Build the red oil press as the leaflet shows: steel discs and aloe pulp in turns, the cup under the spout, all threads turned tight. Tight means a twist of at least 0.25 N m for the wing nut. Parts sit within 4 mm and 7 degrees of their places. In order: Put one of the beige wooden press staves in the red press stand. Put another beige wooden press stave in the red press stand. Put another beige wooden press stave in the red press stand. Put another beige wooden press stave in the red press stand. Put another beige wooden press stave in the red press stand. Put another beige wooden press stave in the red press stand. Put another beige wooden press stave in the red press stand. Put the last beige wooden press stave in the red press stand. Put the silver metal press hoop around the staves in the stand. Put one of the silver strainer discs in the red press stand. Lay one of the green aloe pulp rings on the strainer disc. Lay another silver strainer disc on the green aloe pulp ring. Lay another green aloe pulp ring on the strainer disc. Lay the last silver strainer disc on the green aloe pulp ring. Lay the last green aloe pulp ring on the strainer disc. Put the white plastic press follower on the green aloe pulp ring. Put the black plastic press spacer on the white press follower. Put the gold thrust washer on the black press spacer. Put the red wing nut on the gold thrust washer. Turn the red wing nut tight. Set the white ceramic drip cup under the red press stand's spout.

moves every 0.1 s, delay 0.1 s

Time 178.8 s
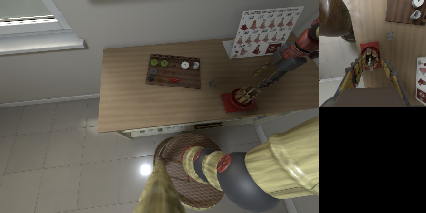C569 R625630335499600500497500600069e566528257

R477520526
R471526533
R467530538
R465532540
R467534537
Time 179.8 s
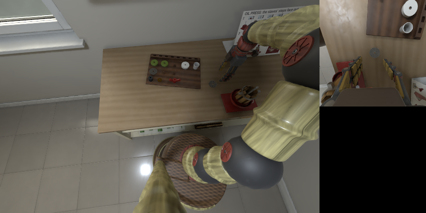C569 R599664366500600499497501600070e569540284

R498537501
R500534499
R500527498
R500519498
R500508499
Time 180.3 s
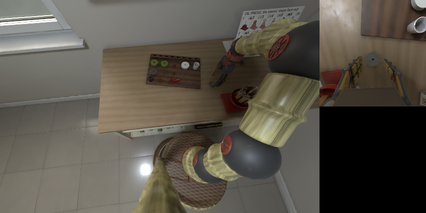C569 R598682366499600499497501600070e571546292

R501501499
hold
hold
R500499499
R501502499
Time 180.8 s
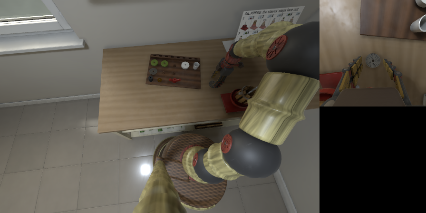C569 R598683367499600500497500600070e572546292

R503505499
R504510499500500499500
R503513499
R501512499
R500508500
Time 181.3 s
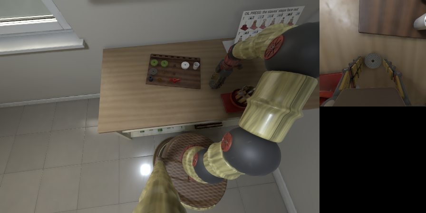C569 R600688367500600499497501600070e573549295

R500503499
hold
R500500498500500500490
R500500499500500500490
R500500499500500500490
hold
